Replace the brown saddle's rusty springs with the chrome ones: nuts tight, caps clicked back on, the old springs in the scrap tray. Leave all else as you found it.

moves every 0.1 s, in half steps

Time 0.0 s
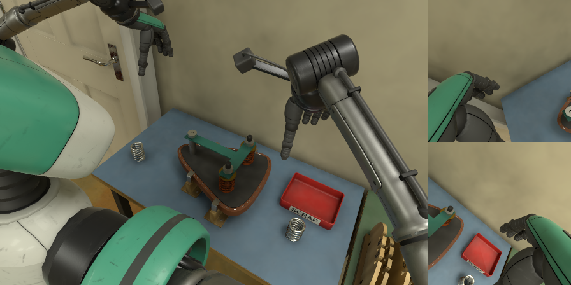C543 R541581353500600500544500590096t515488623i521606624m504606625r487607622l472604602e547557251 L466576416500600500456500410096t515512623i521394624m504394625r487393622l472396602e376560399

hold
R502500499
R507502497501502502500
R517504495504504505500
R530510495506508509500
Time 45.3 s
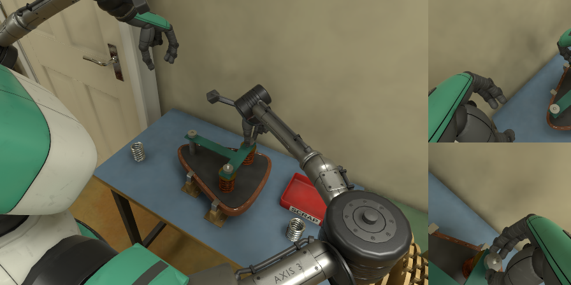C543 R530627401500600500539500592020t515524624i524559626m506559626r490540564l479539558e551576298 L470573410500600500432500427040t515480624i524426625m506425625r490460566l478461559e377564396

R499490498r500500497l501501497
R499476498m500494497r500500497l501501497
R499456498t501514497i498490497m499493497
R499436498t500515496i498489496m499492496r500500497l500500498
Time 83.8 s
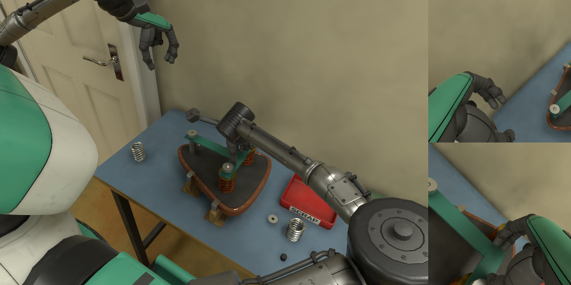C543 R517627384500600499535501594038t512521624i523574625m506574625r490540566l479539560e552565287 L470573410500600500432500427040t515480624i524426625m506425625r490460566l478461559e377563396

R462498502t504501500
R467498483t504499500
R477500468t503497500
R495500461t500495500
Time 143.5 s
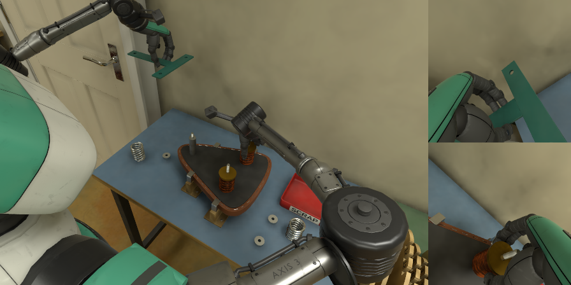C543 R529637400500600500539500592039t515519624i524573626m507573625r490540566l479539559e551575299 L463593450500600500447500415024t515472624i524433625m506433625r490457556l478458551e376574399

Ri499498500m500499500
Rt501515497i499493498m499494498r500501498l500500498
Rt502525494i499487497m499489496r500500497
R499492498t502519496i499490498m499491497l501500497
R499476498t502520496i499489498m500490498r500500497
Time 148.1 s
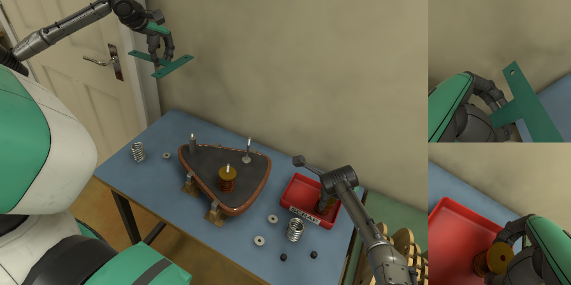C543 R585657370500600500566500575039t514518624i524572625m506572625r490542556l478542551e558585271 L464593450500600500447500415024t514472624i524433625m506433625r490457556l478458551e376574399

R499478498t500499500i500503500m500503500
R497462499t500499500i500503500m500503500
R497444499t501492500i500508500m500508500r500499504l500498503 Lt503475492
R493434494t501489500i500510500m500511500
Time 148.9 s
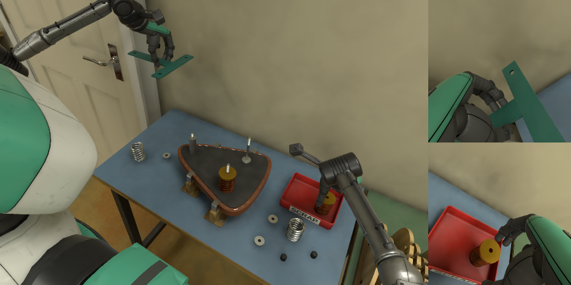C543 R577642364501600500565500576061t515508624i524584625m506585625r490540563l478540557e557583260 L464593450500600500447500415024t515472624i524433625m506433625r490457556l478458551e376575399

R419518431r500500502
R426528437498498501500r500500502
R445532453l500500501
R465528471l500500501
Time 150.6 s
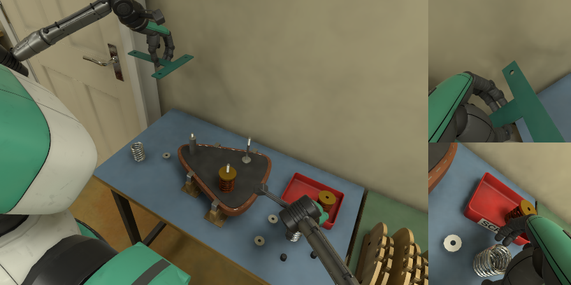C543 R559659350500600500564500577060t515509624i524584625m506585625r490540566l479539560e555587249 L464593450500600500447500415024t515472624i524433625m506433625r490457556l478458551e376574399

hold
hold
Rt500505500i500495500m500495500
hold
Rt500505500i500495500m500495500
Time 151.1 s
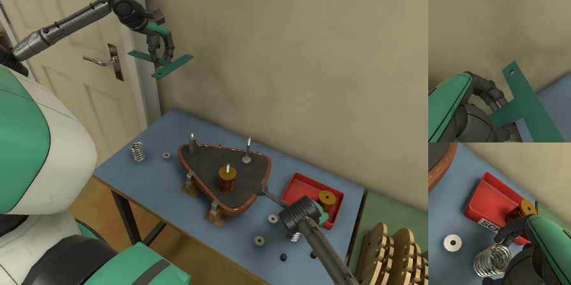C543 R559659350500600500564500577052t515513624i524580625m506580625r490540566l479539560e555587249 L463593450500600500447500415024t515472624i524433625m506433625r490457556l478458551e376574399

Rt500504500i500495500m500495500
Rt500504500i500495500m500495500
Rt500504500i500495500m500495500
Rt500504500i500495500m500495500
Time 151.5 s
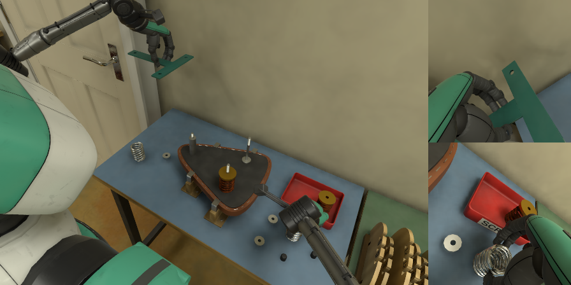C543 R559659350500600500564500577042t515517624i524575625m506575625r490540566l479539560e555587249 L463593450500600500447500415024t515472624i524433625m506433625r490457556l478458551e376574399

Rt500504500i500495500m500495500
Rt500504500i500495500m500495500
Rt500501500i500499500m500499500
Rt500511498i499495499m500496498r500500499l500500499
Rt501522495i499490498m500491497r500500497l500500497
Rt502530491i498486496m500487495l501500497
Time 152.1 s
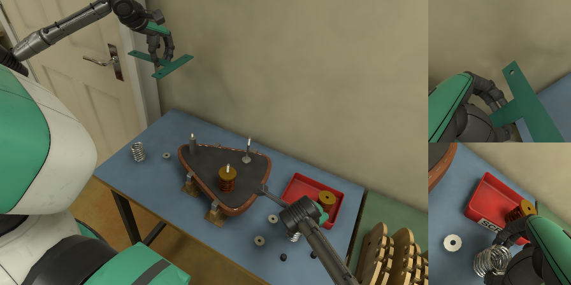C543 R559659350500600500564500577037t515519624i524572626m506571625r490540565l479539559e555587249 L463593450500600500447500415024t515472624i524433625m506433625r490457556l478458551e376574399

Rt503528492r500500497
R499490498t503529492i498484496m499485495r500500497l501501497
R500474500500498500500
R495450509500496500500r500500497
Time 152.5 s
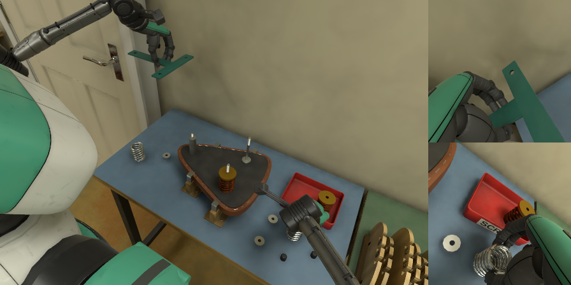C543 R559657350500600500564500577035t515520624i524571625m506571625r490540561l479540555e555587249 L464593450500600500447500415024t515472624i524433625m506433625r490457556l478458551e376574399

R483428524500494500500r500500497l500500498
R473414541500490500500
R465412553500488500500r500501497l500500498
R461416560501488502500e510466554
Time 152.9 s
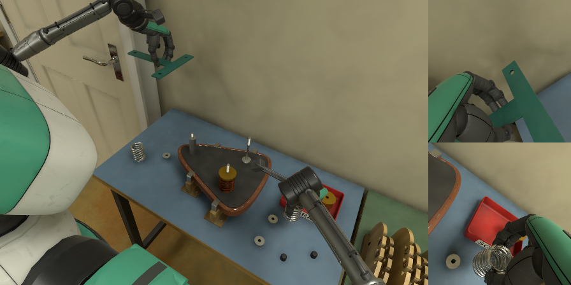C543 R555641357500600500559500581035t515520624i524571625m506570625r491540558l479540553e556583254 L463593450500600500447500415024t515472624i524433625m506433625r490457556l478458551e376574399

R459418565501488502500
R458420568502488499500r499501499l500501499
R455426571502488499500
R453428572500488500500
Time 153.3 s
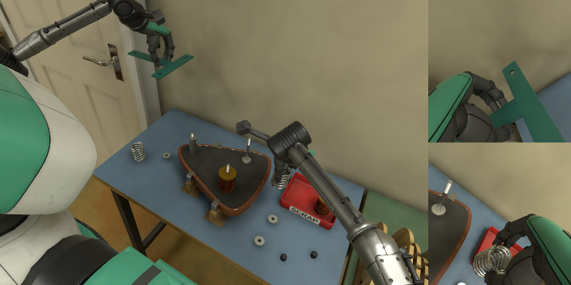C543 R546625372500600500552500586035t515520624i524571625m506570625r490541557l479541552e557576268 L464593450500600500447500415024t515472624i524433625m506433625r490457556l478458551e376574399

R452430575501488502500m500487496r500502499l500501499e488460580
R451434577503488501500e483460582
R449440578502488499500e478462580
R451452573502490499500
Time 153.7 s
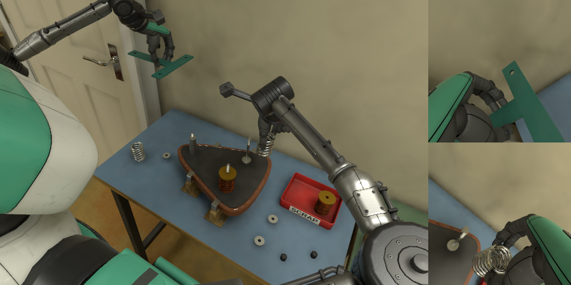C543 R536612388500600500544500590035t515520624i524571625m506571625r490543556l478542551e554568285 L464593450500600500447500415024t515472624i524433625m506433625r490457556l478458551e376574399

R455468567503490501500
R467490552501492502500 Lt503474491i497514496
R480508531
R492514514502498499500
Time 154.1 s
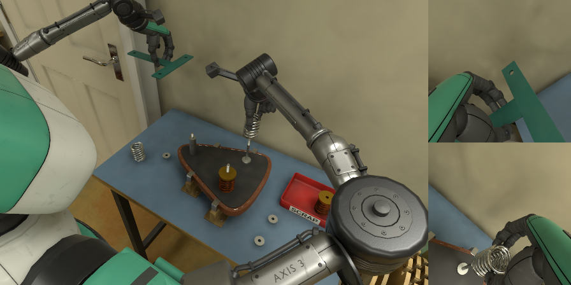C543 R529609399500600499539501592035t515520624i524571625m506571625r490543556l478542551e549566296 L463593450500600500447500415024t515472624i523433625m506433625r490457556l478458551e376574399

R499508503
hold
R499498496
hold
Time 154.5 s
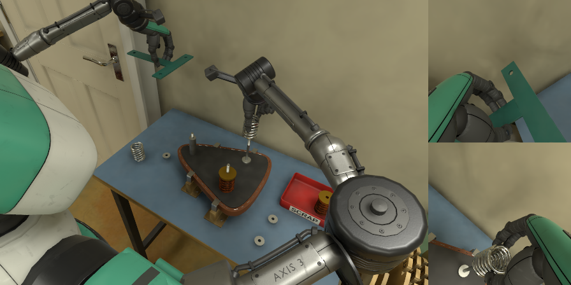C543 R529611400500600500539500592035t515520624i524571625m506571625r490543556l478542551e550566297 L464593450500600500447500415024t515472624i522433625m506433625r490457556l478458551e376574399

R499506498
R502518499
R502540499
R500564500e503516503
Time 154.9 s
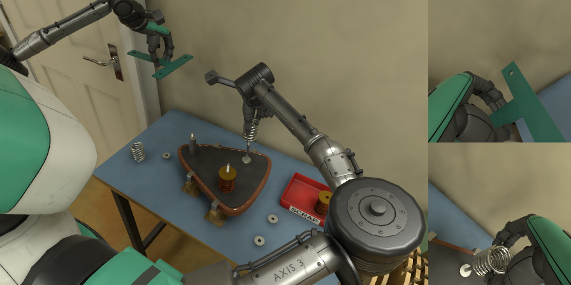C543 R529614400500600500539500592035t515520624i524571625m506571625r490543556l478542551e550568297 L463593450500600500447500415024t515472624i522433625m506433625r490457556l478458551e376574399

R499580498
R499584498
R499574498
R499552498
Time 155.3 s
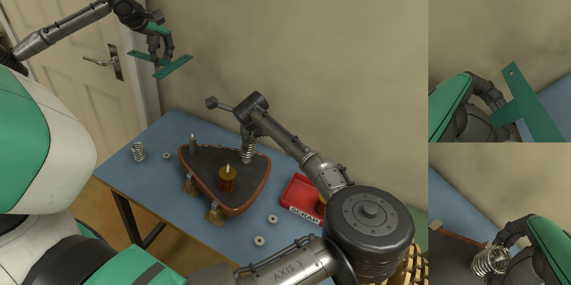C543 R529632400500600500539500592035t515520624i524571625m506571625r490543556l478542551e551574298 L464593450500600500447500415024t515472624i522433625m506433625r490457556l478458551e376574399

R499532498
R499520498
R499512498t504529491
Lt502475491i499514496
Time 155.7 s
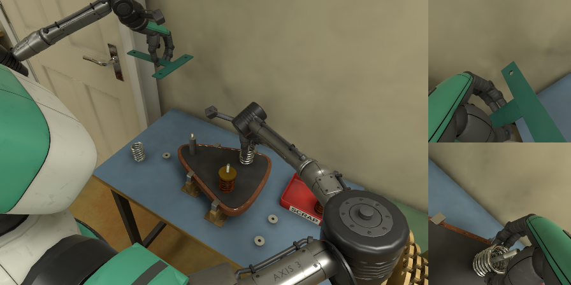C543 R529637400500600500539500592035t515520624i524571625m506571625r490543556l478542551e551577298 L464593450500600500447500415024t515472624i522433625m506433625r490457556l478458551e376574399

hold
hold
Rt502522495i498488497m500490497
Rt501507499i499496499m500496499
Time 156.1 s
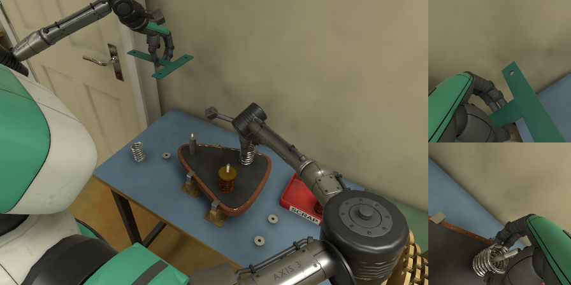C543 R529638400500600500539500592035t516520624i524572625m506571625r490543556l478542551e551577298 L464593450500600500447500415024t515472624i523433625m506433625r490457556l478458551e376574399

R499494498t500499500i500501500m500501500
R499490498t500499500
R499478498t500499500i500502500m500502500
R499460498t500498500i500502500m500502500
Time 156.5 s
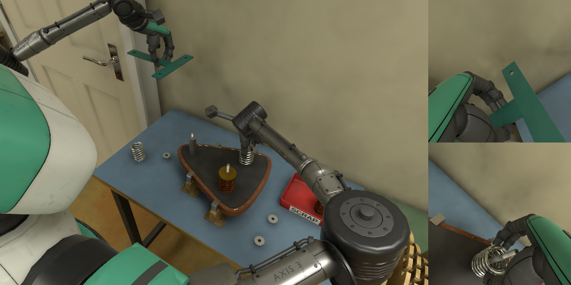C543 R529637400500600500539500592040t516518625i524573626m506572625r490543556l478542551e551576298 L464593450500600500447500415024t515472624i523433625m506433625r490457556l478458551e376574399

R499434498t500495500i500506500m500506500r500499501l500499501e495466498
R497414499t500491500i500510500m500511500r500499502e494462496
R495412493t499492500r500498506l500499504e496464495
R490426485r500499504l500499504
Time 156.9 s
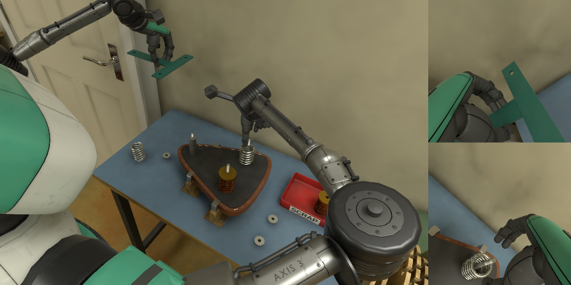C543 R528620400500600501539499592057t516511625i524582626m506582626r490542558l478541552e550569297 L463593450500600500447500415024t515472624i523433625m506433625r490457556l478458551e376574399

R478446461498498501500t499498500r500497504l501499506
R463460437498496501500r500499505
R451478418500496500500l500500503
R445494410499496498500t500501500l500500502e512494448
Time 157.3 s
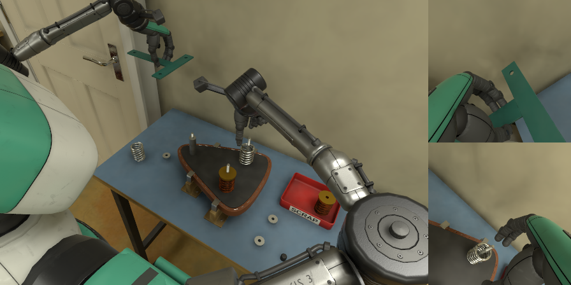C543 R521612388500600500537500593060t515509625i524584626m506584625r490540564l479540558e552567289 L464593450500600500447500415024t515472624i523433625m506433625r490457556l478458551e376575399

R449514415e513500450 Lt501475491i499513496m500511496
R457530429498498501500r500500501e511510461
R472552457e510516477
R488572481498498501500e509526494
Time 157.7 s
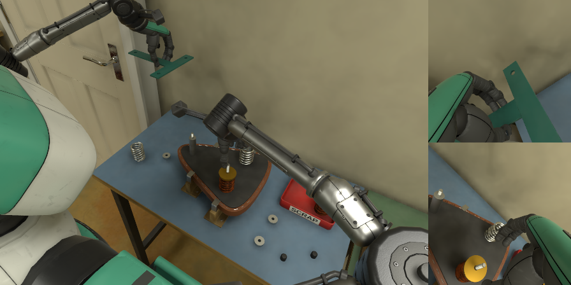C543 R513618374500600500535500594060t515509625i524584626m506584625r490540566l478539559e554568281 L463593449500600500447500415024t513472624i523433625m506432625r490457556l478458551e376575399

R498584494e508528503
R499590498e504528509
R499574498
R499548498
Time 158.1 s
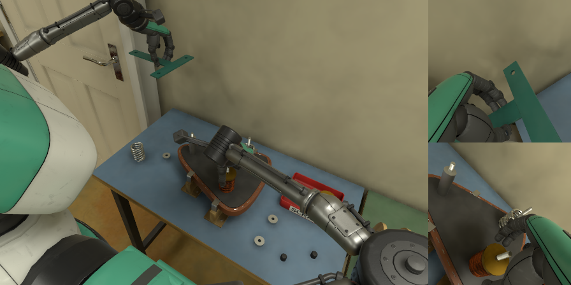C543 R512635373500600499535501594060t515509625i524584626m506584625r490540566l478539559e555574282 L464593450500600500447500415024t513472624i523433625m506432625r490457556l478458551e376574399

R499524498
hold
hold
Lt504475491m500512495
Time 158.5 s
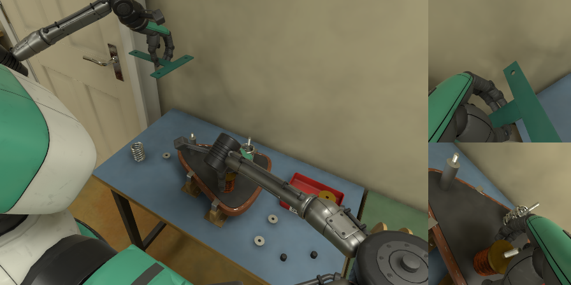C543 R512638373500600500535500594060t515509625i524584626m506584625r490540566l478539559e556575283 L463593450500600500447500415024t513472624i523433625m506432625r490457556l478458551e376574399

Rt500502500i500498500m500497500
Rt500504500i500496500m500495500
Rt500504500i500496500m500495500
Rt500504500i500495500m500495500
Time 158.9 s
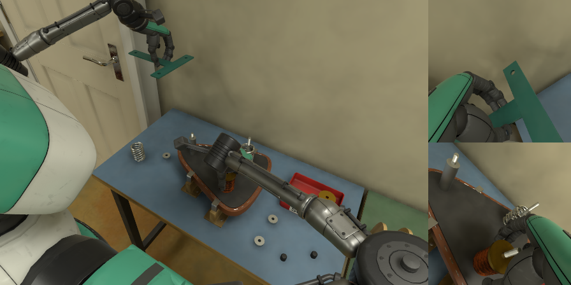C543 R512638373500600500535500594054t515512625i524582626m506581626r490540566l478539559e556575283 L463593450500600500447500415024t514472624i523433625m507432625r490457556l478458551e376574399

Rt500504500i500495500m500495500
Rt500504500i500495500m500495500
Rt500504500i500495500m500495500
Rt500504500i500494500m500495500
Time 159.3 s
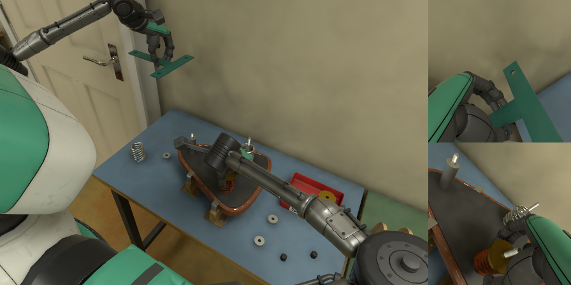C543 R512638373500600500535500594043t515516625i524575626m506575626r490540566l478539559e556575283 L463593450500600500447500415024t514472624i523433625m507432625r490457556l478458551e376574399

Rt500504500i500494500m500500499
Rt500505500i500500499m500501500
Rt500501500i500498500m500498500
Rt501511498i499493499m500493499r500500499l501500499
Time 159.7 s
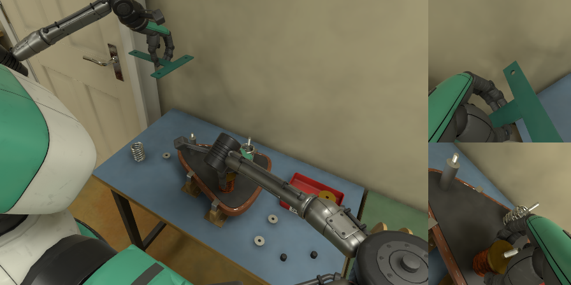C543 R512638373500600500535500594039t515519625i524574626m506574626r490540566l478539559e556575283 L463593450500600500447500415024t514472624i523433625m507432625r490457556l478458551e376574399

Rt502521494i499486497m500487496r500500497l501500497
Rt502524493i498485496m500487495
R499496498t501519495i499488497m500490497r500500497
R499482498r500500497l500500498
R499462498t502520495l500500498
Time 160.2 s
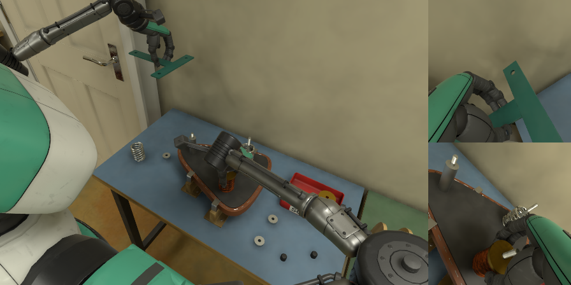C543 R512636373500600500535500594036t515520624i525572625m506572625r490540562l479540556e556575283 L464593450500600500447500415024t514472624i523433625m507432625r490457556l478458551e376574399

R499434498t502523494i498487497m500489496r500500497l500501498 Lt504475491
R497412499t502521495i498489497m500490497r500500497l500501498
R497398499t502523494i498487497m500489496l500501498e494462490
R499400498t503526493i497486497m499488496r500501498l500501498e493464492
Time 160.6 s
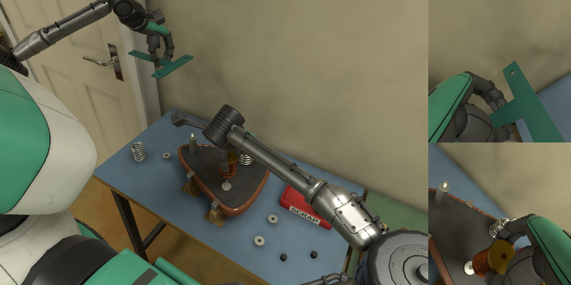C543 R512619373500600500535500594036t515520624i525571625m506571625r491540559l479541553e555569281 L464593450500600500447500415024t515472624i523433625m507433625r490457556l478458551e376574399

R506420500t503528492i497485496m499487495r500501498l500501498e493474494
R516448502500502500500e498484490
R540482504500506500500r499501499e502498484
R567504506500508500500
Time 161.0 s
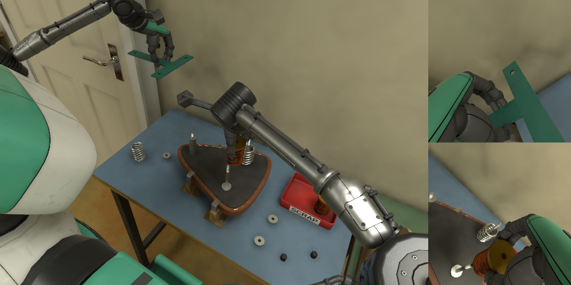C543 R518610374500600500537500593035t515521624i523571625m505571625r490541557l478542551e554566279 L463593450500600500447500415024t515472624i523433625m507433625r490457556l478458551e376575399

R587526509500510500500
R596538510500510500500m501488496r500502499
R599546511500512500500
R596552510502512499500
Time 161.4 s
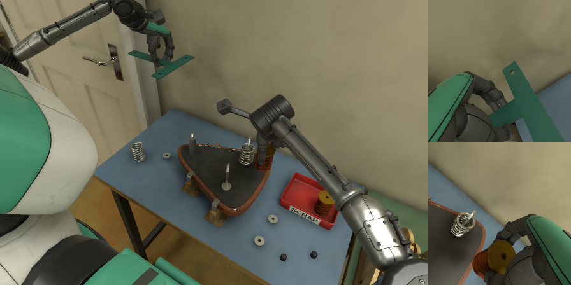C543 R536617376500600499543501590036t515520624i523571625m506571625r490542556l478542551e556572274 L464593450500600500447500415024t515472624i523433625m507433625r490457556l478458551e376574399

R594556508502512499500e505520491
R592558509501512497500
R588560511501512497500
R583566510500512500500
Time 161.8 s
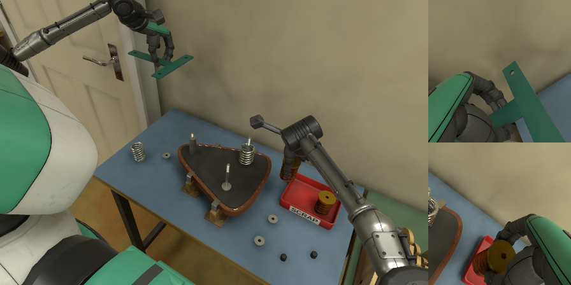C543 R557632379500600500552500585036t515520624i523571625m506571625r490543556l478542551e557576273 L464593450500600500447500415024t515472624i523433625m507433625r490457556l478458551e376575399

R574570508500512500500
R560570506502510499500
R538558504501508497500
R518540502501506497500e500508511
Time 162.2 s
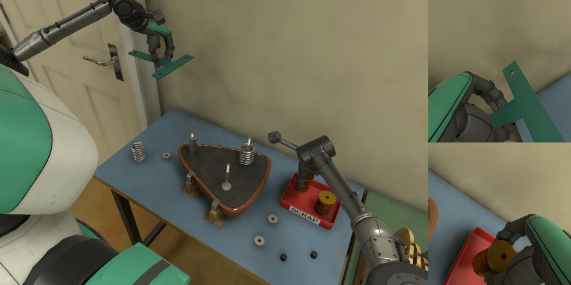C543 R569646380500600499558501582036t515520624i523571625m506571625r490543556l478542551e557581276 L464593450500600500447500415024t515472624i523433625m507433625r490457556l478458551e376575399

R503518501e500502504
R500504500e500498504
hold
hold
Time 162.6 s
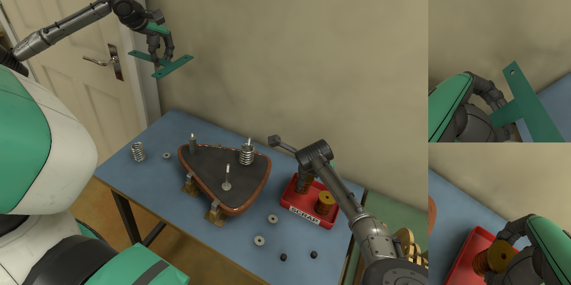C543 R569648381500600500558500581036t515520624i523571625m506571625r490543556l478542551e557581277 L463593450500600500447500415024t515472624i523433625m507433625r490457556l478458551e376575399

R499510496
R499526496
R500538496
R499536498t501528492i499485496
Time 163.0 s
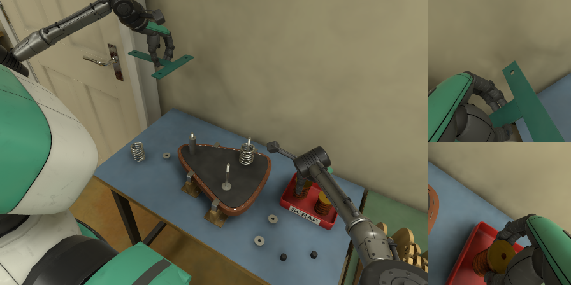C543 R569654380500600500558500581036t515520624i523571625m506571625r490543556l478542551e557583277 L464593450500600500447500415024t515472624i523433625m507433625r490457556l478458551e376575399

R499528498
R499518498
R499508498
hold
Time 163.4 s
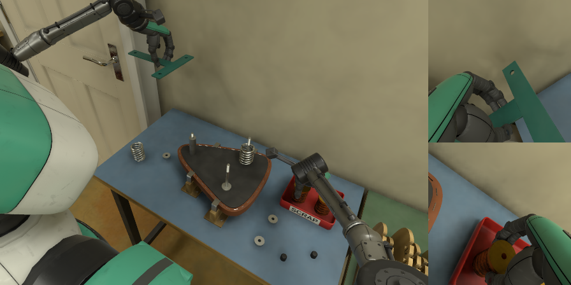C543 R569658380500600500558500581035t514521624i525571625m506571625r490543556l478542551e557585278 L464593450500600500447500415024t515472624i523433625m507433625r490457556l478458551e376575399

hold
R500498500t502521495i498489498m500490497
R500496500t501507499i499496499m500497499
Rt500499500i500501500m500501500
R497490499t500499500i500501500m500501500
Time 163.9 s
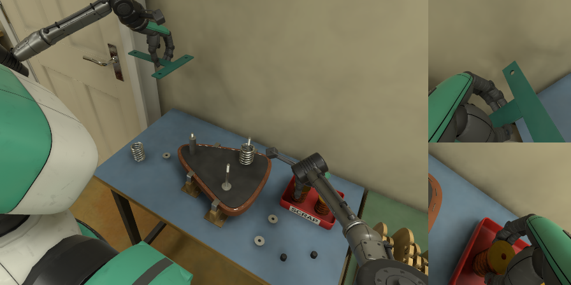C543 R569658380500600500558500581038t514519624i525572625m506572625r490543556l478542551e557585278 L464593450500600500447500415024t515472624i523433625m507433625r490457556l478458551e376575399

R497478499t500499500i500502500m500502500
R499462498t500498500i500502500m500502500
R499444498t500495500i500505500m500505500r500499501l500499501
R503434497t501489500i500510500m500512500r500497503l500498504e499474487
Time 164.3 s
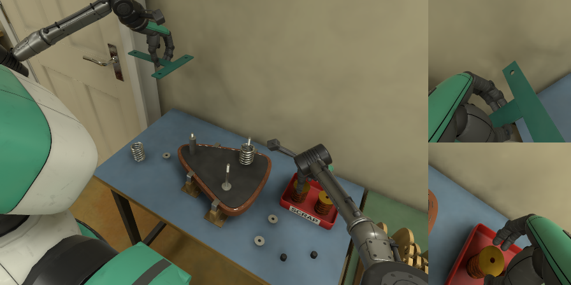C543 R569649380500600500558500581046t514515624i525576625m507577625r490542557l478541552e557583277 L464593450500600500447500415024t515472624i523433625m507433625r490457556l478458551e376575399

R516446487500504500500t501491500i499509500m500510500r500498506l500499503
R537466475501506502500t501495500m500506500r500499504l501498504
R559490460501510502500r500500503l501499504
R572506454500512500500t500501500r500500502l501499504
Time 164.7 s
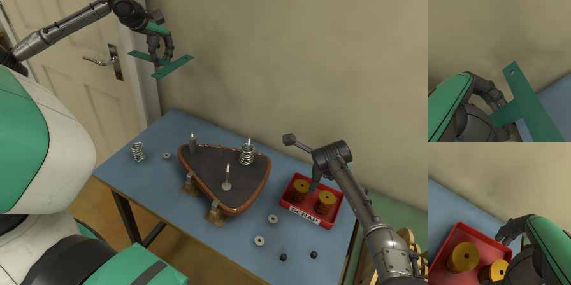C543 R576643376500600501562500579061t515508624i524584625m507585625r490540561l479539556e557581272 L463593450500600500447500415024t515472624i523433625m507433625r490457556l478458551e376574399

R556518463498510501500r500500502
R534520478500506500500r500500502
R515514490r500500502l500500501
Rr500500502
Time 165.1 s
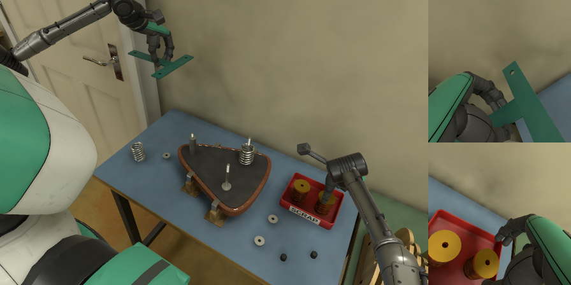C543 R585647371500600500565500576060t515509624i524584625m507585625r490540564l479539559e558583268 L463593450500600500447500415024t515472624i523433625m507433625r490457556l478458551e376574399

Rr500500502
hold
R497500499
R497512499
R496524500
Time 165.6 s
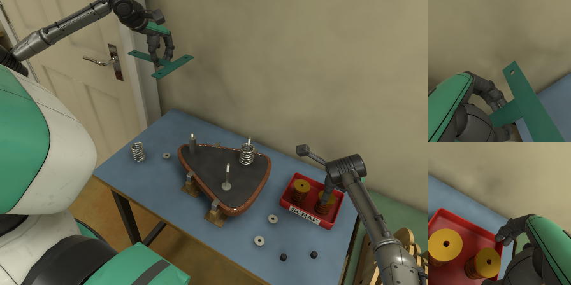C543 R585649370500600500565500576060t515509624i524584625m507585625r490540566l479539559e558583269 L463593450500600500447500415024t515472624i523433625m507433625r490457556l478458551e376574399

R497530499
R497528499
R499516498
hold
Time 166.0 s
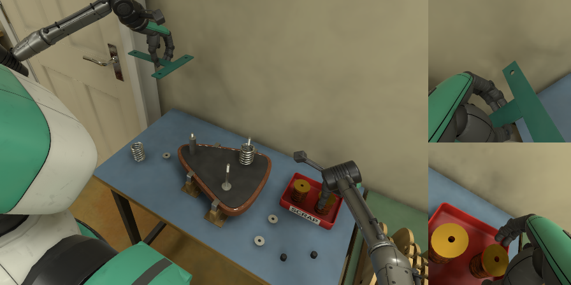C543 R585653371500600500565500576060t515509624i524584625m507585625r490540566l479539559e558585269 L463593450500600500447500415024t515472624i523433625m507433625r490457556l478458551e376574399

hold
Rt500503500i500497500m500497500 Li499513496m498513495
Rt500508500i500492500m500491500
Rt500512500i500488500m500488500
Rt500511500i500488500m500488500
Rt500509500i500495500m500495500 Li499512496m500512496
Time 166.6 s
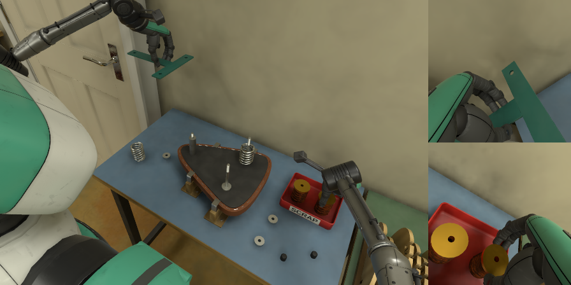C543 R585653370500600500565500576041t515518625i524574626m507575626r490540566l479539559e558585269 L464593450500600500447500415024t515472624i524433625m505433625r490457556l478458551e376574399

Rt500500499m500499499
Rt501507498i499497499m500497498r500500499l500500499
Rt501512498i499494499m500494498r500500497l501500497
R499496498t501515497i499493498m500493498
